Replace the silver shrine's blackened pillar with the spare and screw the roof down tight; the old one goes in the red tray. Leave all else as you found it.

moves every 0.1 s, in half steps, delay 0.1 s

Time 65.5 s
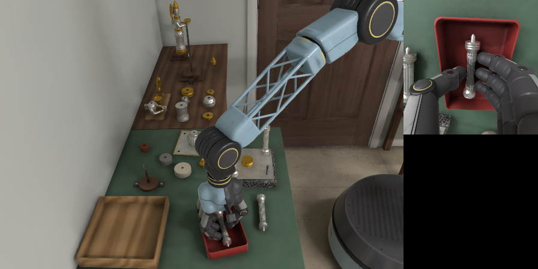C538 R497700394500600500402500482017t500479675i530520678m500519678r470520678e587580447

R500496500m500502500
R501484501t500497500
R501470501m500501500
R501450501t500501500i500501500
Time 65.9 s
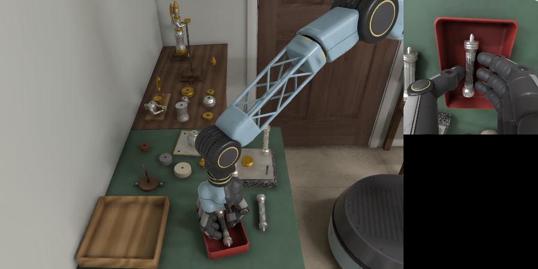C538 R497698394500600500402500482022t500476675i530520678m500521678r470520678e587579447

R505440503500502500500
R522436510500506500500r500501500
R547442517500512500500
R575458527500520500500
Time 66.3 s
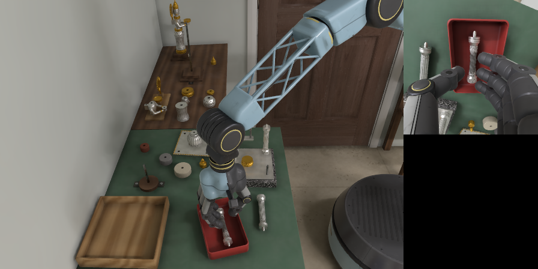C538 R500687396500600500401500484021t500477675i530521678m500521678r470521678e590571449

R593474532500524500500
R598484538501524499500
R590488535501524499500
R569502527500518497500
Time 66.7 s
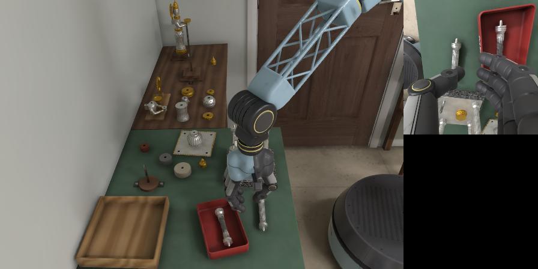C538 R518681402499600500400499501020t500477675i530521678m500521678r470521678e601551452

R544512517500512497500
R521514508
hold
hold
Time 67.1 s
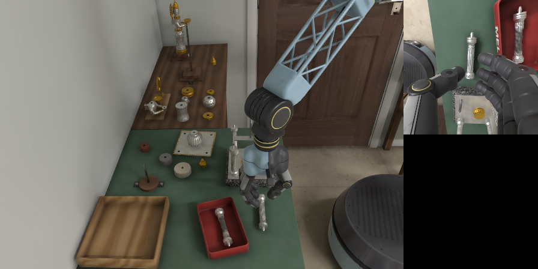C538 R526683405500600500400500508020t500477675i530521678m500521678r470521678e606544453

hold
R499514501t500497501i500503500m500502500r500502500
R498532504t500496501i500504500m500504500r500504500
R498554507m500503500r500503500
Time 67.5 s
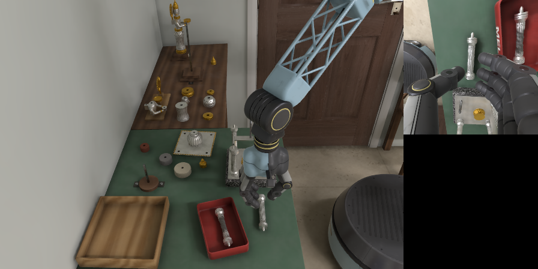C538 R526685405500600500400500508022t500476676i530522678m500522678r470522678e606545453

R499564508
R502562506
R501550501t500499500
R500534500
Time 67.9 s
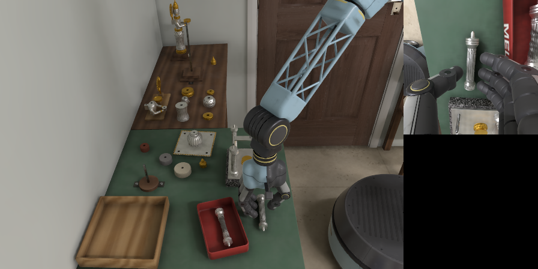C538 R526697407501600500400501508027t500474676i530525678m500524678r470524678e602551452

R500520500
R500508500
hold
R500502500
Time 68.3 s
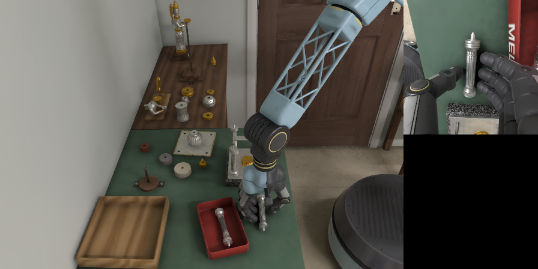C538 R526701407500600500400500508027t500473676i530525678m500524678r470524678e600554451

hold
Rt500502500i500498500m500498500r500498500
Rt500505500i500494500m500494500r500495500
Rr500495500
Rt500505500i500494500m500494500r500495500
Rt500505500i500494500m500494500r500495500
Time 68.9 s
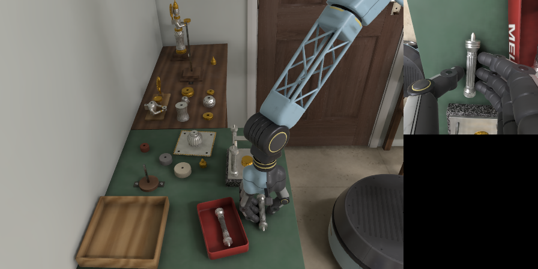C538 R526701406501600500400501508019t500476676i530520678m500519678r470520678e600554451

Rt500505500i500494500m500494500r500495500
Rt500500499i500494500m500494500r500495500
Ri500499500m500500499r500494500
Rt500508497i500497498m500496498r500497498
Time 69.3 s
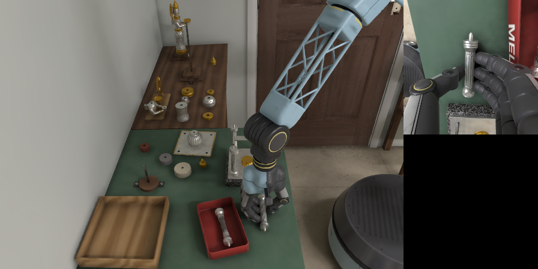C538 R526701406500600500400500508014t500477676i530515679m500515679r470516679e600554451

Rt500517494i500494497m500493497r500495497
R501498501t500522491i500490496m500490496r500493496
R500484500t500521492
R500464500t500519492m500489496r500491496
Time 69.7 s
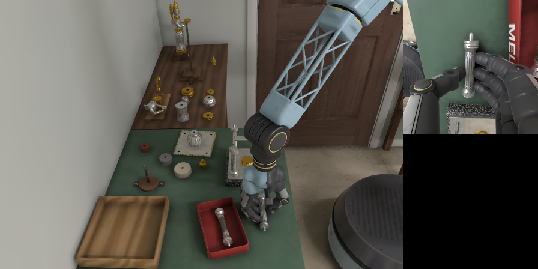C538 R526701407500600500400500508011t500480675i530515678m500515678r470515678e600554451

R503440503498504504500i500490496
R504430507495508510500t500518493
R510442518486520520500
R514464525480530531500
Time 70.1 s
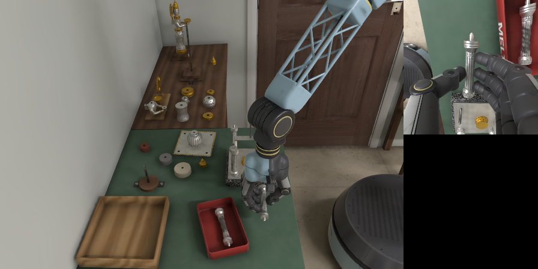C538 R526691407497600499401497511011t500480675i530515678m500515678r470515678e605546453

R518478532475536538500
R518480529475538541500
R517482531475538541500
R518484529474538540500
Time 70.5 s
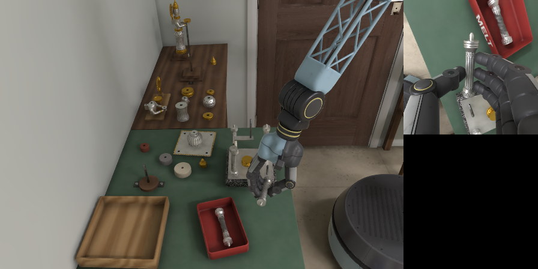C538 R529684413467593486412475539011t500480675i530515678m500515678r470515677e618532456

R520486528474538540500
R517484528475538541500
R517484525475538541500
R515486526475538541500
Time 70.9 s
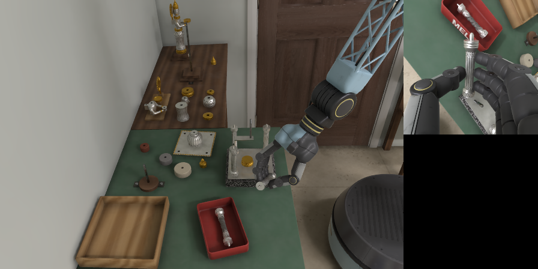C538 R532681418438577483435463566011t500480675i530515678m500515678r470515677e630527447

R515488529475540541500
R515488526476540543500
R515488526476540543500
R515490526476540543500
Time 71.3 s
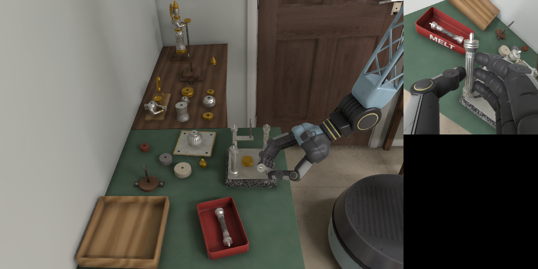C538 R535677424416553491467462587011t500480675i530515678m500515678r470515677e635531435

R514490525475538541500
R514490522475538541500
R513490523475540541500
R511490522476540543500
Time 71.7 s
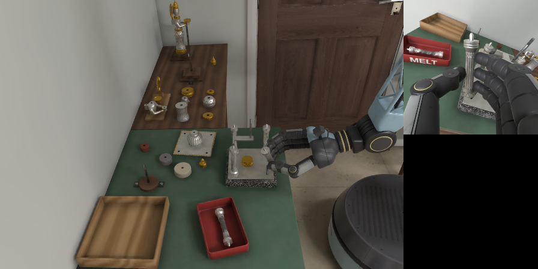C538 R537673430404528508501475597011t500480675i530515678m500515678r470515677e635541422

R510490520476538543500e495572437
R507494520476536540500e492570446
R497506518483528529500e485558462
R486518515489518518500e477552475
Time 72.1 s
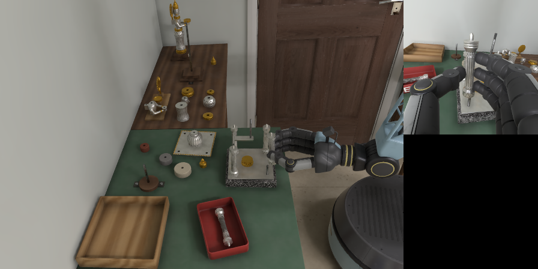C538 R539670435405504530530495595011t500480675i530515678m500515678r470515677e634554411

R485516510
R493508504
hold
R500500500500500500500
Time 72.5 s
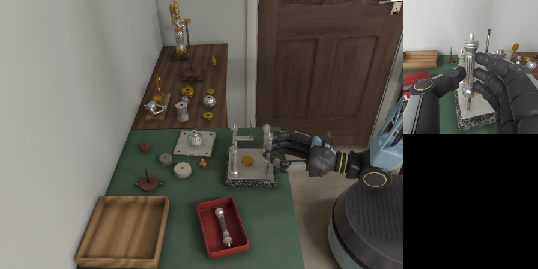C538 R537673437406500535535500594011t500480675i530515678m500515678r470515677e630560408

R500502500
R501510501500500503500
R501518504
R500524503
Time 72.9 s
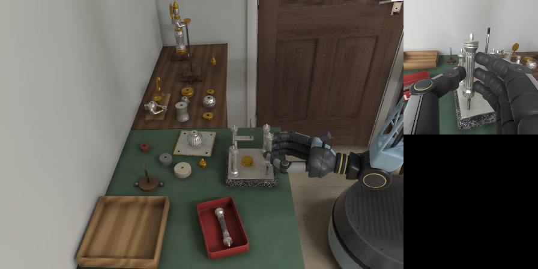C538 R537674437406499535535500594011t500480675i530515678m500515678r470515677e630562407

R500522503
R500526500
R500530500
R500536500
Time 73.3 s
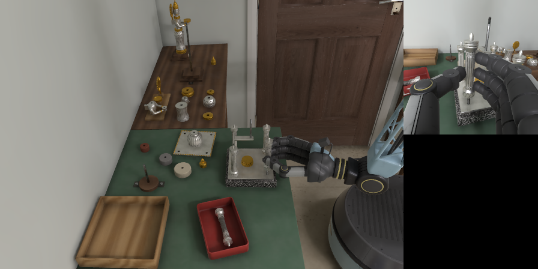C538 R537679437406499535535500594011t500480675i530515678m500515678r470515678e628567406

R500538500
R500532500
R500522500
hold
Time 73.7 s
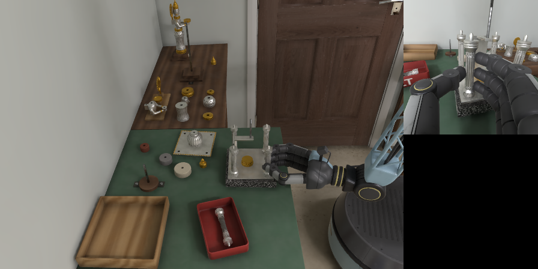C538 R537686438407498535535500593011t500480675i530515678m500515678r470515677e625574403

Ri500489495
R500508500
hold
Rt500513495i500492497m500491497r500493498
Rt500505498i500497499m500497499r500498499
R503508500t500499500i500501500m500501500r500501500
hold
R504504499t500499500i500501500m500501500
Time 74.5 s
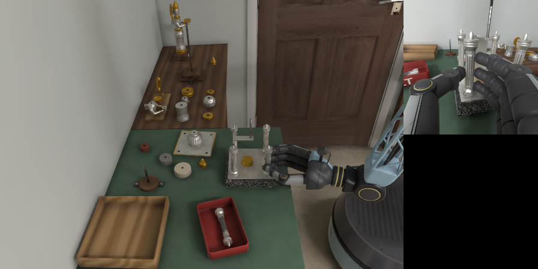C538 R537687438406498535535500594013t500479676i530515678m500516678r470517678e625574403

Ri500501500m500501500r500500499
R506500498t500498500i500503500m500503500r500502500
R513498494t500493500i500508500m500508500r500507500e515496492
R525492492t500489500i500512500m500511500r500511500
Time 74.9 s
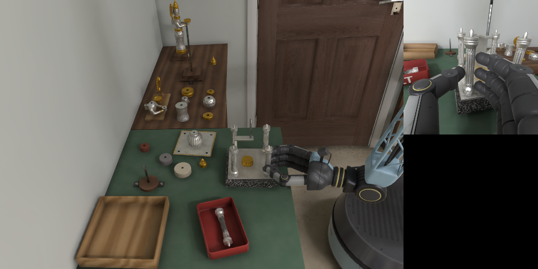C538 R538687437406499535535500594017t500477676i530517678m500517678r470519678e625575403

R541482485t500488500i500513500m500513500r500513500
R549468486500498497500t500488500i500513500m500513500r500512500e537460497
R527444500501496492500t500488500i500512500m500512500r500511500e545430511
R498422515502494487500t500487500i500512500m500512500r500511500e536404538
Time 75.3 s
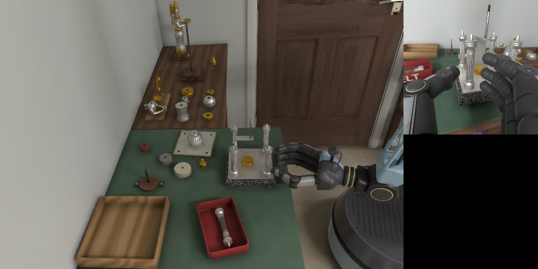C538 R545684435406500535535500594041t500466676i530531678m500531679r470532678e631570402

R474412528502494485500t500487500i500512500m500512500r500511500e523388565
R468412531503492482500t500491500e519384582
R467414532503490482500t500496500r500505500e520386589
R465414533503490482500e524392596
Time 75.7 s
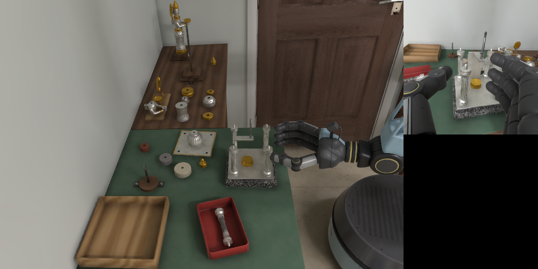C538 R542668439405509530530495595068t500452676i530544678m500544679r470544678e637549413

R461416535503490482500e528398601
R458418537503490479500
R457420539503490476500
R451422544503488473500
